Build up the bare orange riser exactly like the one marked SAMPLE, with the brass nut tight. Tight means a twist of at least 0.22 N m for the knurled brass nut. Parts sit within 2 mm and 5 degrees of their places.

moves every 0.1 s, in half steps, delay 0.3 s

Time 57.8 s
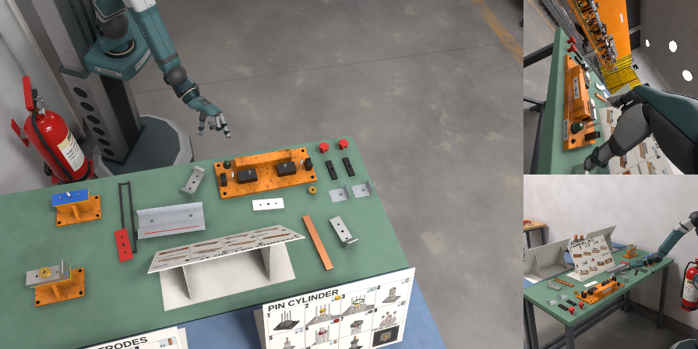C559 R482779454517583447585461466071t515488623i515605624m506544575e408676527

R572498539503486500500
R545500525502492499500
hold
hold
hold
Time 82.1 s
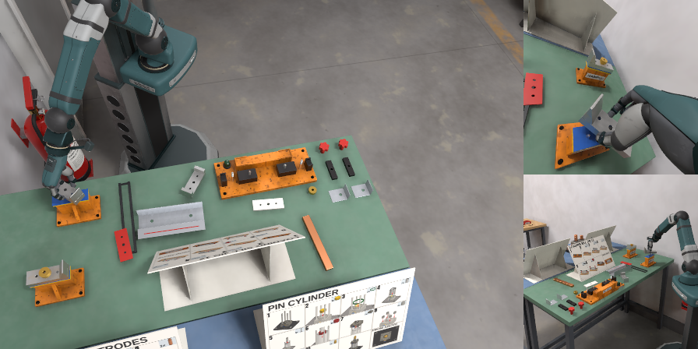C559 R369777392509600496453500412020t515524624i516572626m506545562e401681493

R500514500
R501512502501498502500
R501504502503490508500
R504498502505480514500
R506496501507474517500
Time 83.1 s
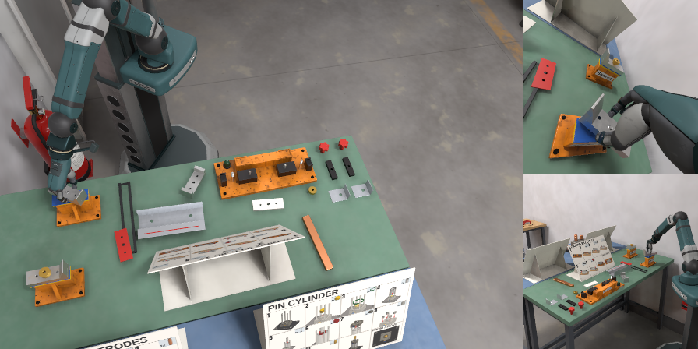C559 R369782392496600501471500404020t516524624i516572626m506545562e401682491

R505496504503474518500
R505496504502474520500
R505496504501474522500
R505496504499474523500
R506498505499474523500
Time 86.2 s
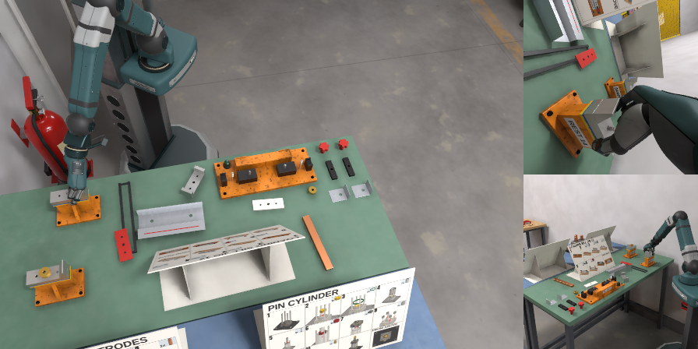C559 R370784394452587486528500404036t516511625i515582626m506543574e404680493

R520438503500498500500t500504500i500496500m500501500
R538448505502494499500t501514498i501487498m500500498
R567468508502492496500t499497500i499504500m500500501
R593484510501488494500
R611494511501486494500t499493501
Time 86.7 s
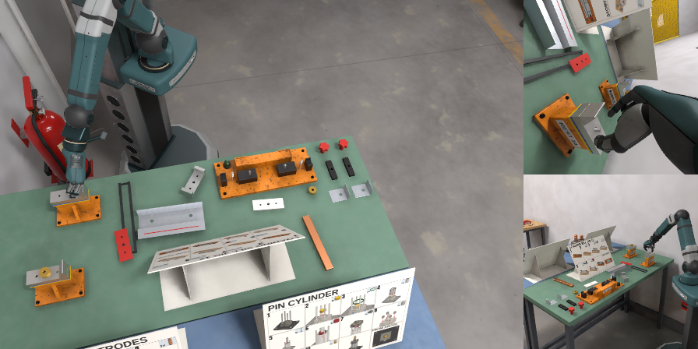C559 R373775394453587485529500404027t516518624i516575625m506544573e406677497

R617498512503484493500
R620502513503482493500
R621500512503482493500
R623500511503482493500
R623500511503482493500
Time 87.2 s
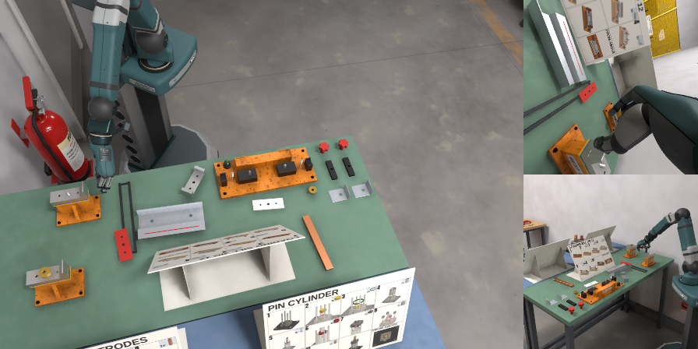C559 R397772397458589481540499408031t515515624i515579625m506544574e413673504

R624500512503482493500
R624500512503482493500
R624500512503482493500
R624500512503482493500
R624500512504482495500
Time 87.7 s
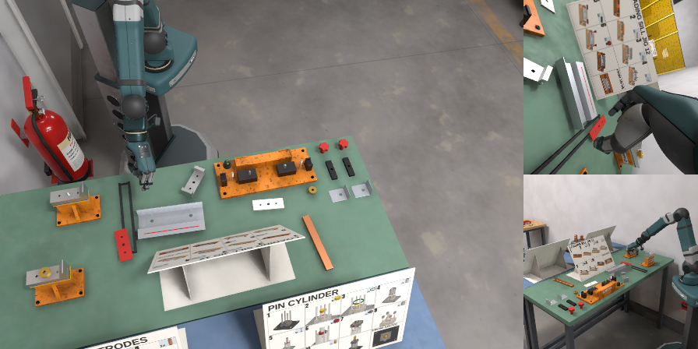C559 R428772401466591477554499416031t515515625i515579625m506544574e420672507

R623500513504482495500
R625500514504482495500
R625500514504482495500
R624500512504484495500
R623500513505484494500
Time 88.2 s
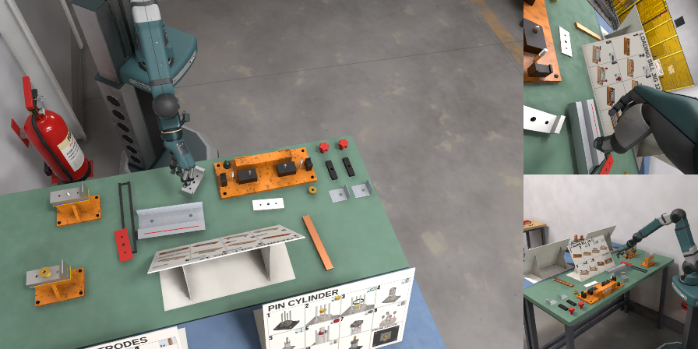C559 R458772404474593475567499426031t515515625i515579625m506544574e427673506

R623500513504484495500
R624500515504484495500
R624500515505486497500
R624500515507486495500
R623500513504488495500
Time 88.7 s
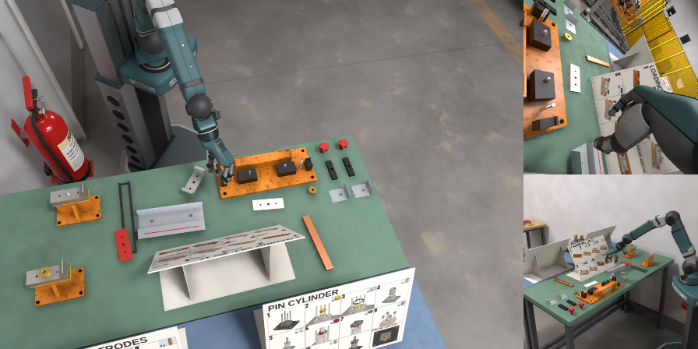C559 R488772407481595475577499436031t515515625i515579625m506544574e436676503

R623500513504488495500
R623500513505488497500
R621500514505490497500
R621500514505490497500
R621500514505490497500
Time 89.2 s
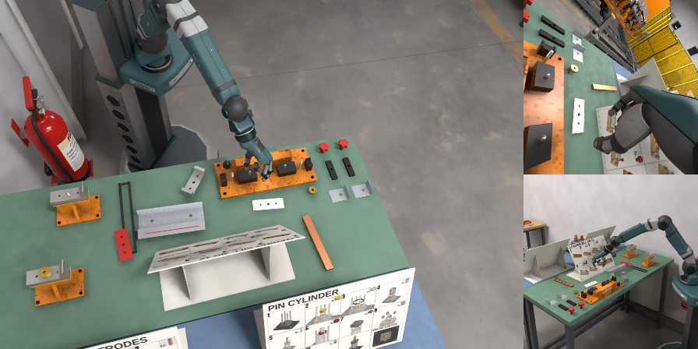C559 R519772410487597478584499445031t515515625i515579625m506544574e449682498

R621502514505492497500
R618510514505492497500
R610528513503492498500
R601550511502494496500
R576572507502496496500
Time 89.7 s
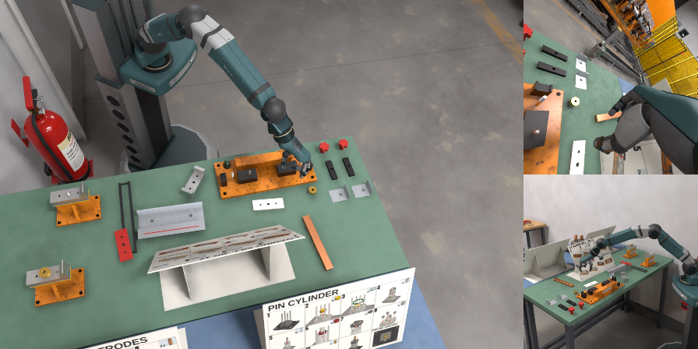C559 R549772414490598482588500452031t515515625i515579625m506544574e464695493

R549584507
R522586504
R508578501
R503550500
hold
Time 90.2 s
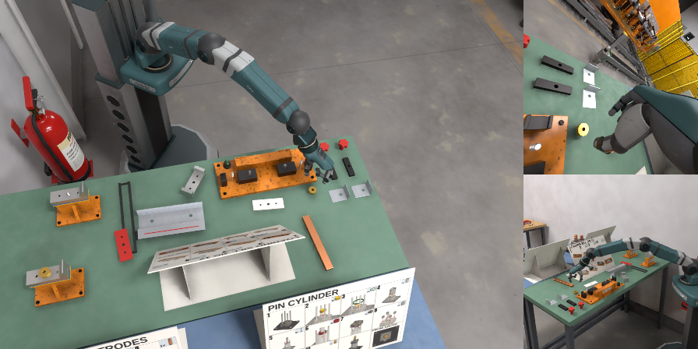C559 R569788416492598485590500456031t515515625i515579625m506544574e478716489

hold
hold
R499518498
R496536498
R496540498
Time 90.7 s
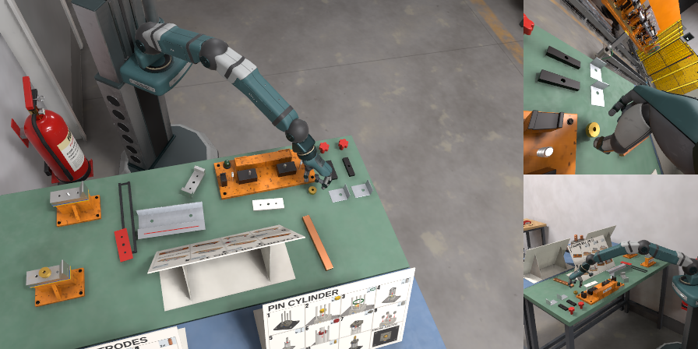C559 R570796416493598484590500456031t515515625i515579625m506544574e480720488

R499530498
R500528500
R500526500
R500518500
hold
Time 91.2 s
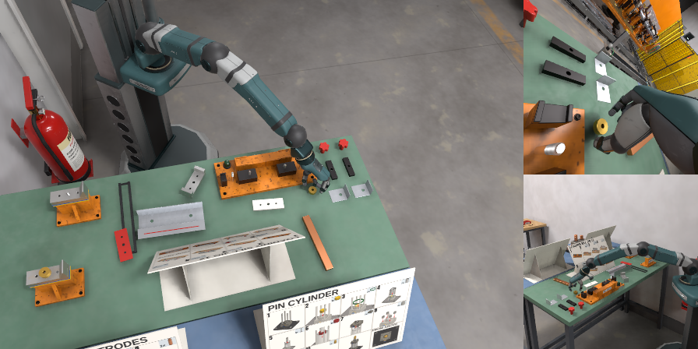C559 R569804416492598484590500456031t515515625i515579625m506544574e481723487

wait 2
Rt500506500i500495500
hold
Rt500506500i500495500
Rt500505500i500495500
Rt500505500i500495500
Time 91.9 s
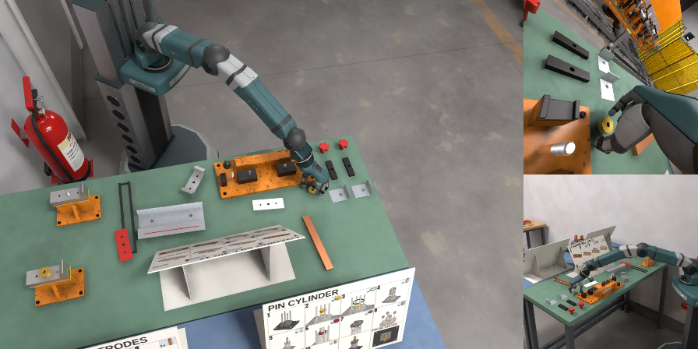C559 R569807416492598484590500456030t515516625i515578625m506544574e481725486

Rt500504500i500495500
Rt500505500i500495500
Rt500505500i500495500
Rt500505500i500495500
Rt501504499i501496499
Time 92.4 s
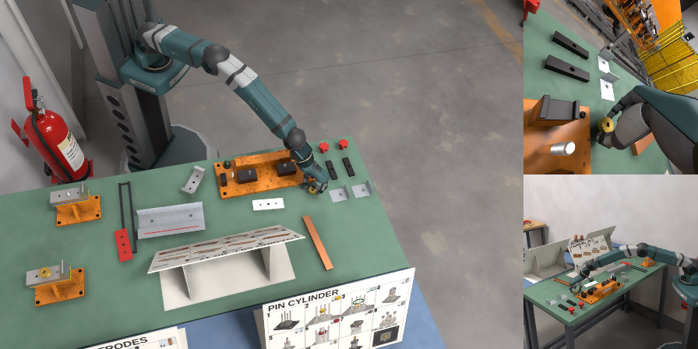C559 R569807416492598484590500456017t515524625i515570625m506544574e481725486

Rt501511497i502489497m500500498
Rt502518494i503482494m500500497
Rt501520494i502481494m500500497
Ri502481494m500500497
Rt502519494m500500497
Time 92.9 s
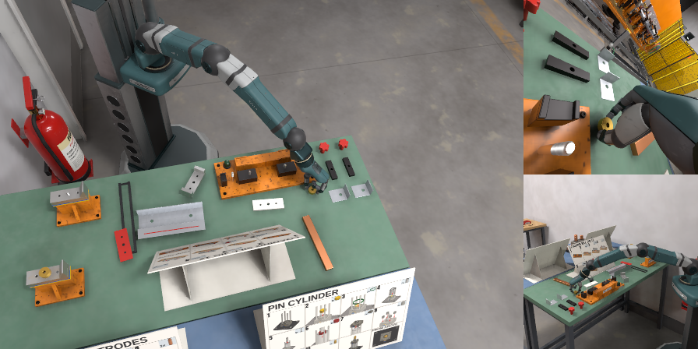C559 R569807416492598484590500456012t515528624i516567625m506544572e481725486

Rm500500497
Rm500500497
R500494500
R500486500m500500497
R500470500
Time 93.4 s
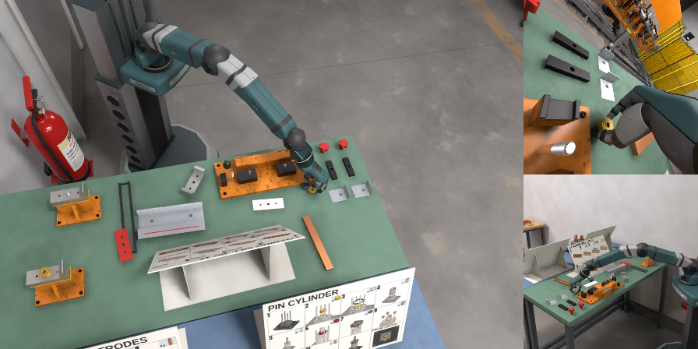C559 R569807416492598484590500456012t515528624i515567625m506544568e481725486

R498452501m500500497
R496438501
R490434500
R483434497499502498500m500501499
R476436497497504495500
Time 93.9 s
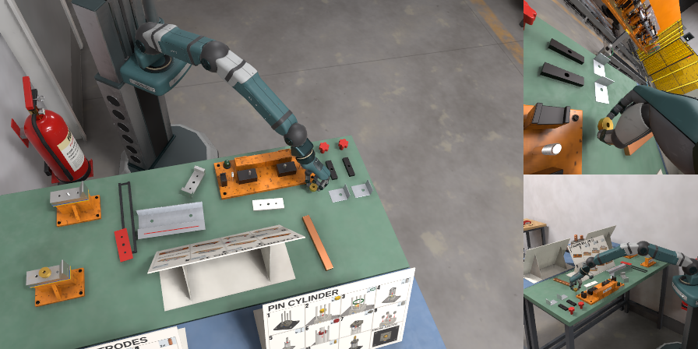C559 R569800416493598484590500456012t515528624i515567625m506544564e480722487

R464442498495504493500
R452448498494504495500
R432456494491508491500
R408466492488510487500
R390476490484514484500
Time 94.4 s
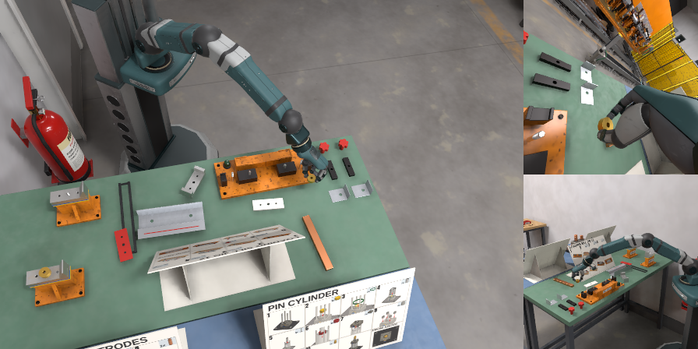C559 R563784415496598481589495454012t515529624i515567625m506545563e475709490

R383486490483514483500
R379492488483516483500
R377494489482516486500
R377494489481516487500
R379496488481518487500
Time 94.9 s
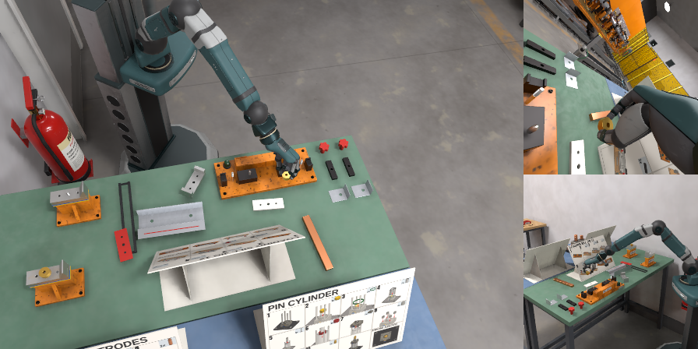C559 R539777413506595469581477447012t515529624i515567625m506545563e459689496

R379496488481518487500
R377496487483520490500
R377494487486520490500
R379494486488522494500
R379496486490522497500
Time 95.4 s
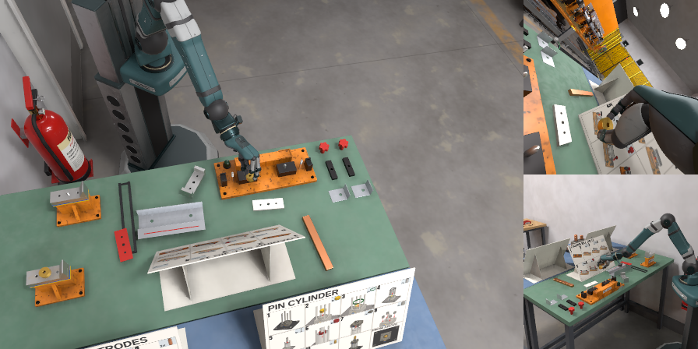C559 R508775410513587452568457441012t515528624i515567625m506545563e445679501

R379496486493522497500
R381494484494522499500
R381492484498524501500
R380492483501524502500
R378492484505524504500
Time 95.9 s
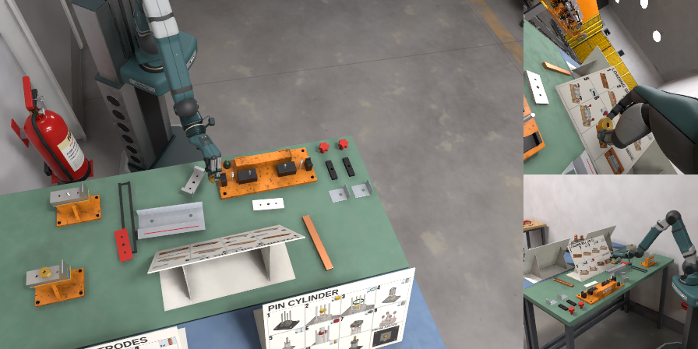C559 R478773406508581442554448434012t515528624i515567625m506545563e434675503

R377492482508526504500
R377492482512526503500
R378492481514526502500
R378490481517526503500
R377490482520526503500
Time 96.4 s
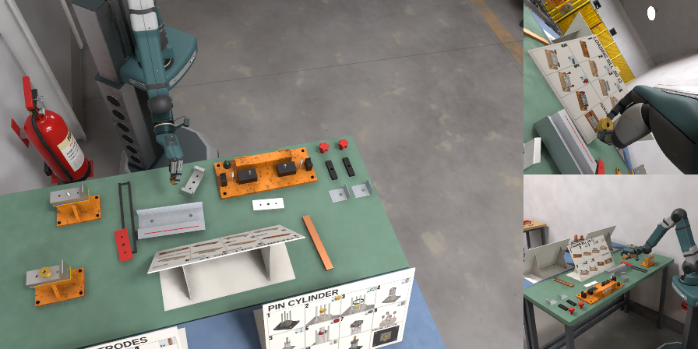C559 R445771402493584446538452421012t515528624i515567625m506545563e424672508

R377490482524526503500
R377490482526526501500
R376490481524526500500
R374490482524524500500
R374490482526524499500
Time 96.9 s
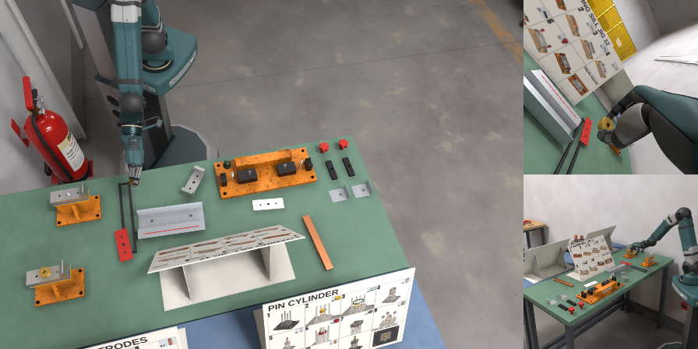C559 R418770399483591462521465409012t515528624i515567625m506545563e419671510

R374490482527524496500
R374490482525524494500
R378492484524522495500t501519494
R386496485521518495500
R414510490515514497500
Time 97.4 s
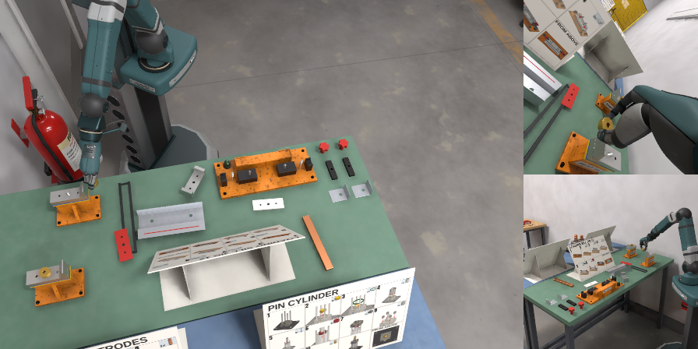C559 R388768395480597486500486401012t515529624i515567625m506545563e412673505

R450530496509508499500
R480534500
R494522502
hold
hold
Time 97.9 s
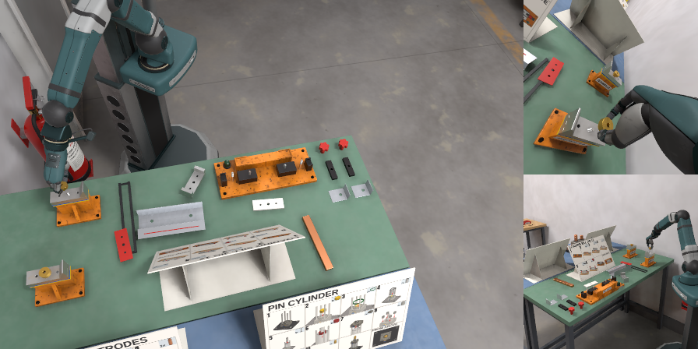C559 R367772393483598502488500401012t514529624i515567625m506545563e403679495

R500500500
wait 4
R502500499
R502500499500500500500
hold
hold
R503510500503498500500
R503520500504498499500
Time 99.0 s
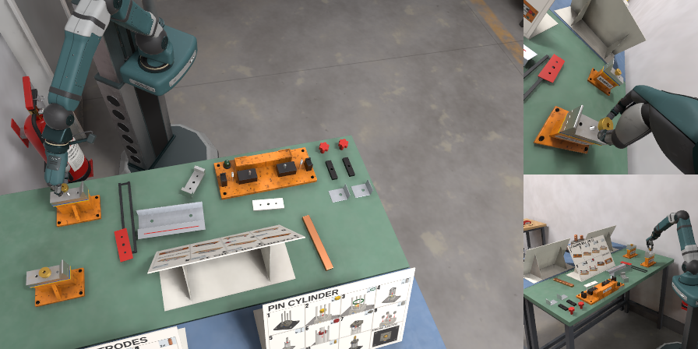C559 R367773393483598502488500401012t514529624i515567625m506545563e403680495

R503522500504498499500
R500518500
hold
R500504500
hold
hold
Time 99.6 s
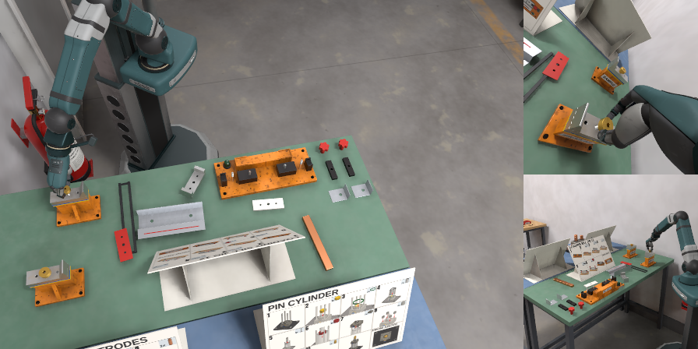C559 R368777393483598504490503401012t514529624i515567625m506545563e402681493

R501504502
R500508500
R500508500
hold
hold
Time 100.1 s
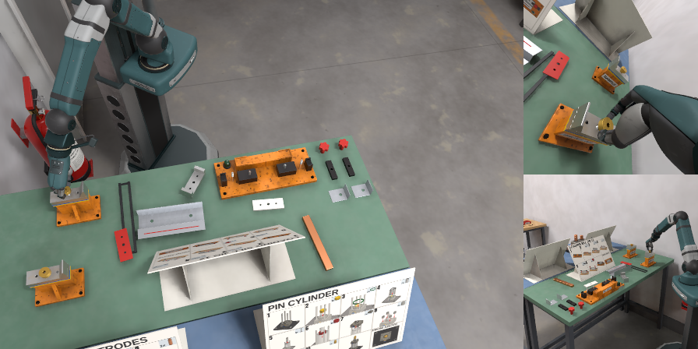C559 R368778393483598504490503401012t514529624i515567625m506545563e402681492

hold
Rt502510498i502490498
Rt501500500i500499500
Rt500498500i500502500
Rt500496500i500504500
Rt500489500i500510500m500499503
Rt500488500i500512500m500499507
Rt501491500i500507500m500498507
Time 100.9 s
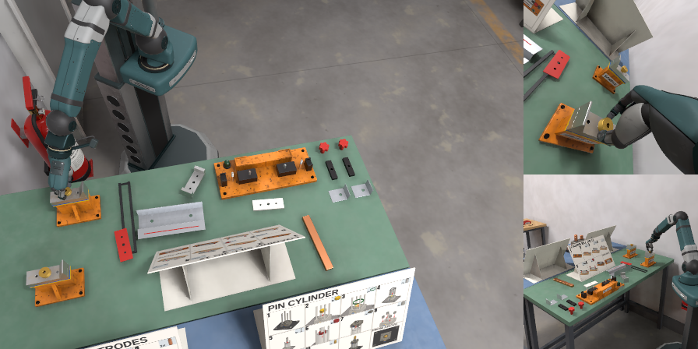C559 R368779393483598504490503401015t514527625i515569625m506545563e402681492

Rt501496500i500502500m500500506
Rt501499500m500500505
hold
hold
hold
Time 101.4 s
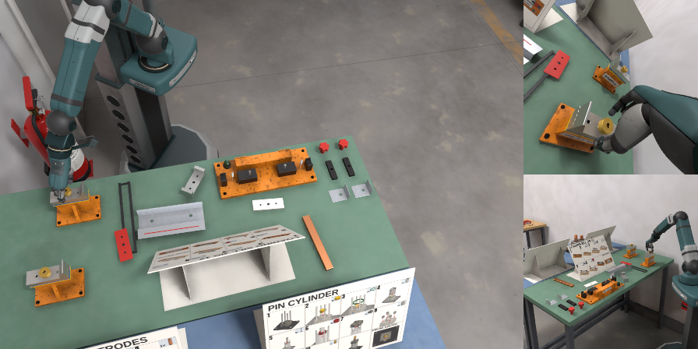C559 R368779393483598504490503401031t515515625i515580625m506543570e402681492

R497502500495510493500m500500501
R496506501492520489500
R494504502491524484500
R496502501494524485500
R496498501496524483500
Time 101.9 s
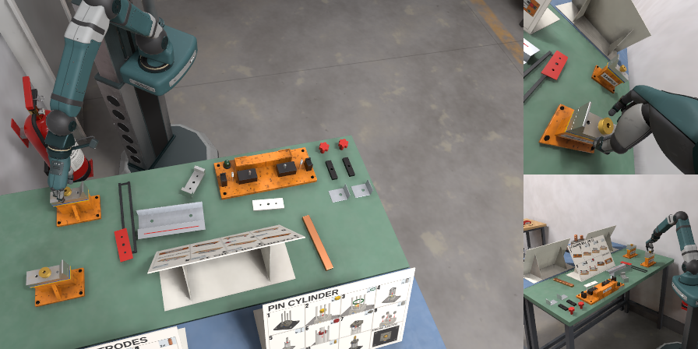C559 R367779393486599503485501401032t515515625i515579625m506543574e402681492

R497500502497522485500
R503500515496514491500
R507500527498506497500
R498500531500504500500
R486500529500504500500
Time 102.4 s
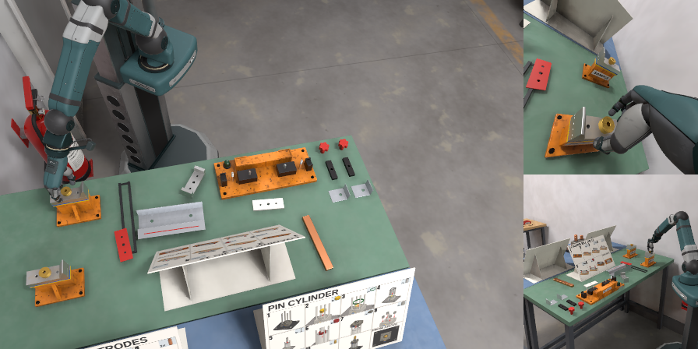C559 R367780393499600500465500406032t515515625i515579625m506543574e401682492

R488502535502504499500i500495500
R500500542i501493500
R517500537i501491500
R530502528500496500500i502490500
R541502510501492502500i503491500
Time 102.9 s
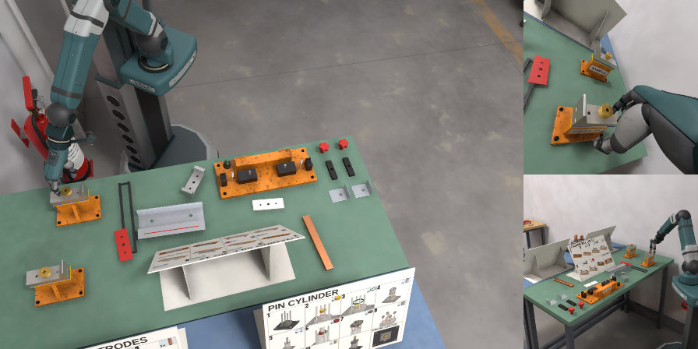C559 R366779401500600499462500408035t515515625i514585625m506543574e401679497

R543502491501490502500
R533500474502492499500i501501500
R518500463500494500500i499504500
R499500461500498500500
R483502466i499503500
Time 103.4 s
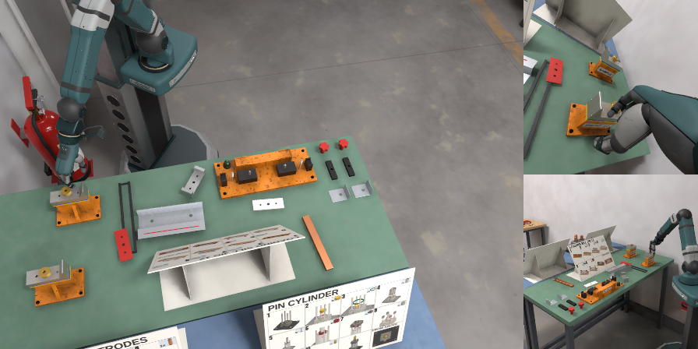C559 R373780404500600500466500406029t515514625i516574625m506543574e404676501

R469500478500504500500
R463500492500506500500i499504500
R461500511500508500500i498503500
R465500527500508500500
R481500538
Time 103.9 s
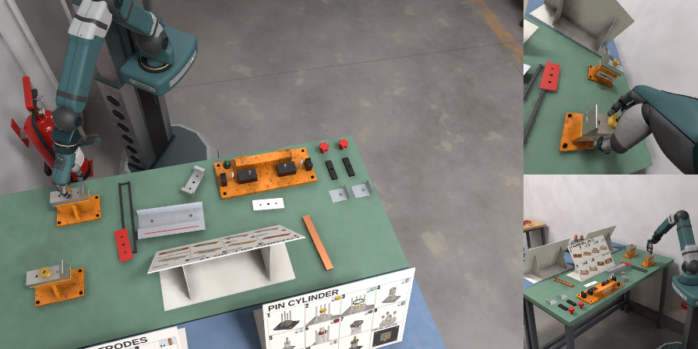C559 R371780396500600500466500406031t515515625i516578626m506543574e403679495

R499500543500504500500i499494500
R515500538500500500500i500492500
R528500529500498500500i502490500
R540500511500494500500i503490500
R545502495500492500500i503493500
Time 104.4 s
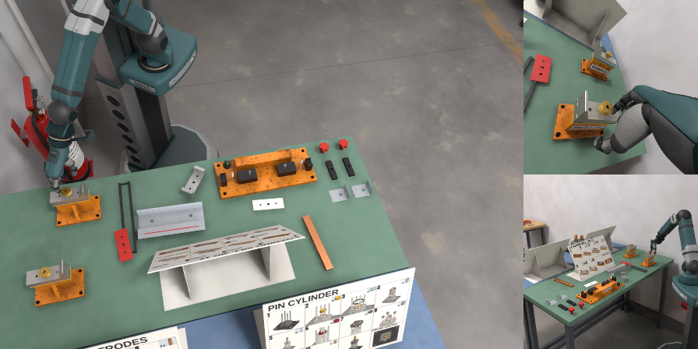C559 R366780403500600500461500408035t515515625i513585625m506543574e402678498

R534502476501492502500
R519500464502494499500i500501500
R499500461i500504500
R483502463500500500500i499504500
R469500478498504501500
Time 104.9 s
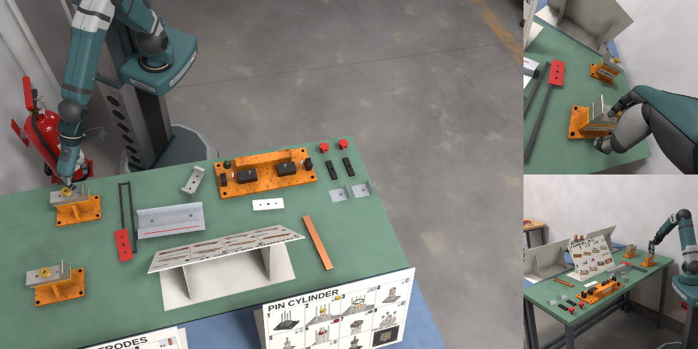C559 R374780402500600500466500406029t515515625i516574625m506543574e405676500

R463498492498506501500i499504500
R462500512500508500500
R468500528500508500500
R482500537i498497500
R499500543i499494500
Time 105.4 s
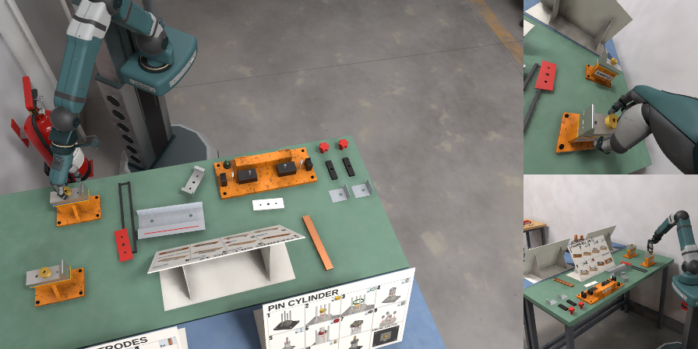C559 R369780396500600500465500406032t515515625i516581625m506543574e402680494

R513500540i500491500
R528500532500498500500i502489500
R539500514500494500500i503490500
R544502493500492500500i503493500
R533502474502492499500
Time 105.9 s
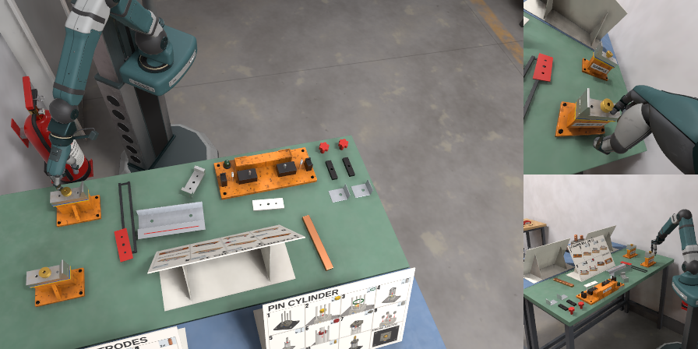C559 R367780404500600499462499408034t515514625i513583625m506543574e402677499

R518500463502494499500i500502500
R499500461i499504500
R483500466500500500500i499504500
R470500479500504500500
R464500494498506501500i499503501
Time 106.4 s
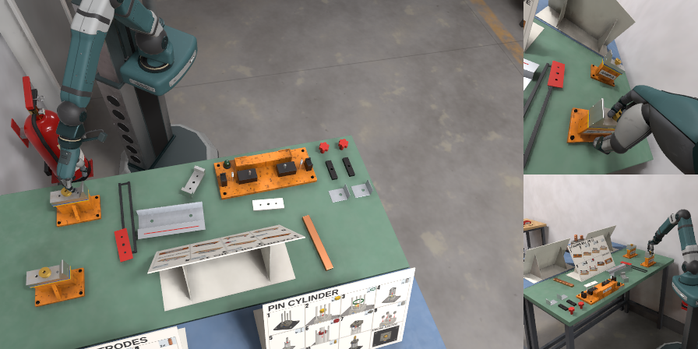C559 R375780400500600500467500406029t515515625i516575625m506543574e404677498

R462500512498508501500i499503501
R465500527500508500500i499500500
R481500538500506500500i499497499
R499500543i499494499
R515500538i500491500
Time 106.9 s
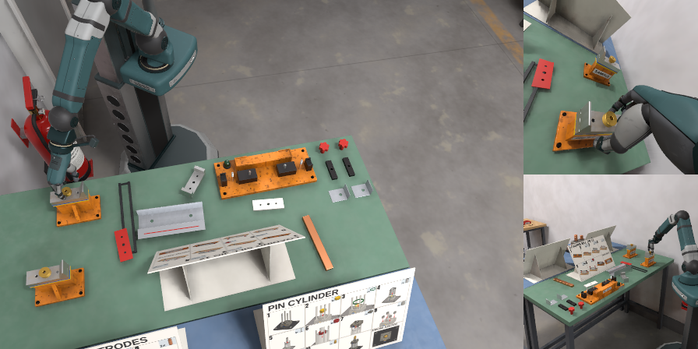C559 R368780397500600500464500407034t515515625i516584626m506543574e402680495

R529500531500498500500i501488500
R539500514500494500500i502490500
R543500494501492502500i503493500
R533500474502492499500i502499500
R520500466502494499500i500502500
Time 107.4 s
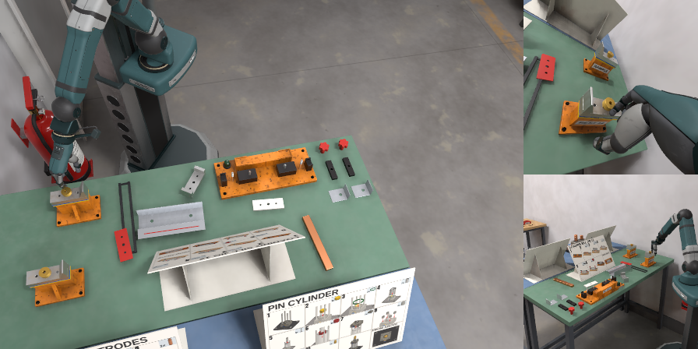C559 R369780405500600499462499407031t515514625i514578625m506543574e403676500

R511502475500496500500i500504500
hold
R502498499i500502500
hold
R498500497
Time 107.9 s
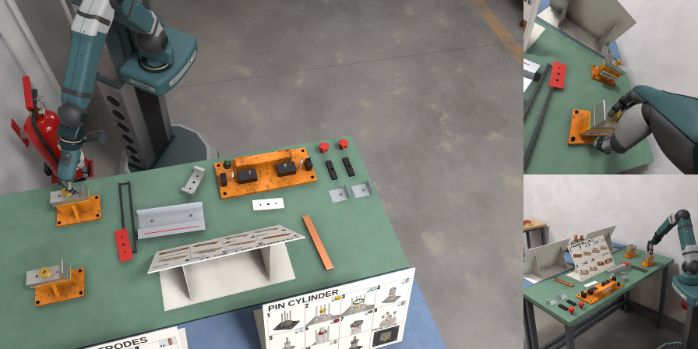C559 R375780400500600500468500405030t515515625i515577625m506543574e404677498

R490500485
R478500476500502500500
R469500480500504500500
R463500490500506500500
R466500487i498502500
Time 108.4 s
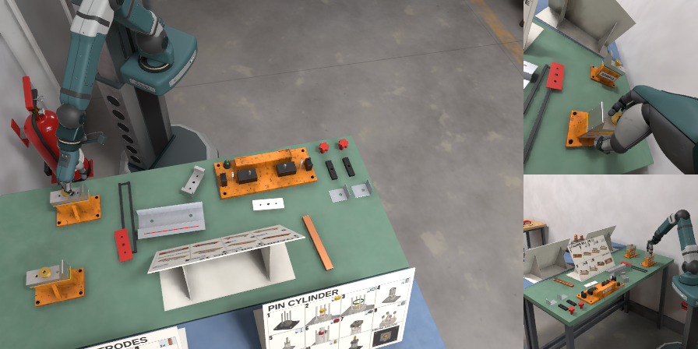C559 R374780398500600500467500405031t515515625i515578625m506543574e404678497

R474500481
R487500482500502500500i499499500
hold
hold
hold
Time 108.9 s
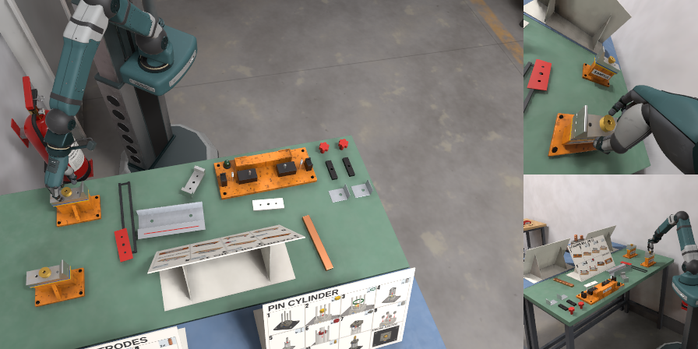C559 R367780393500600500464500407031t515515625i515579625m506543574e401682492

R506500515
R508500529
R497498534498502501500
R486500532500504500500
R488502535500504500500i501495500
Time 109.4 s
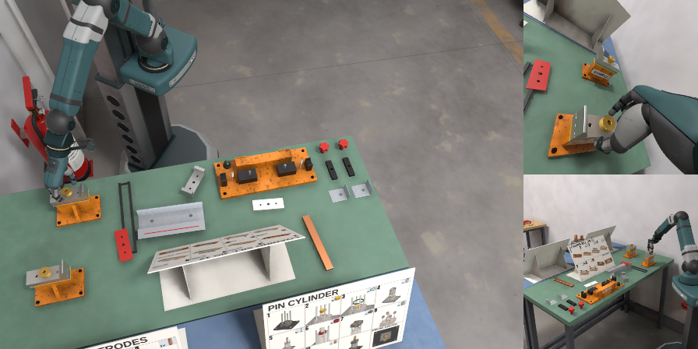C559 R368780395500600500464500407032t515515625i515579625m506543574e401680494

R499502540i501493500
R517500537i501491500
R530500528502498499500i502490500
R540502511502494499500i502491500
R543502494503490500500
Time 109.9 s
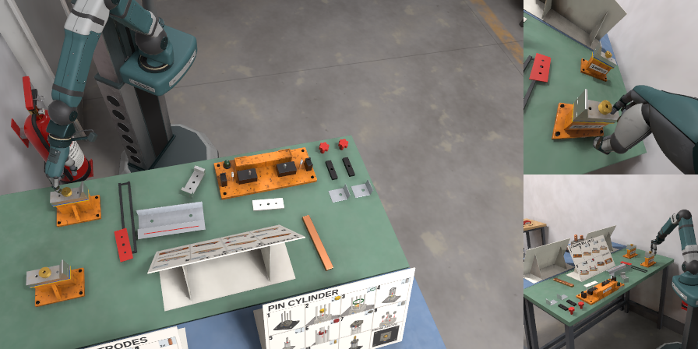C559 R366780403499600499462499408034t515515625i514584625m506543574e402678498

R533500474i500502500
R519500462500494500500i500504500
R498502460
R482500464500500500500
R469498478500504500500i499502500
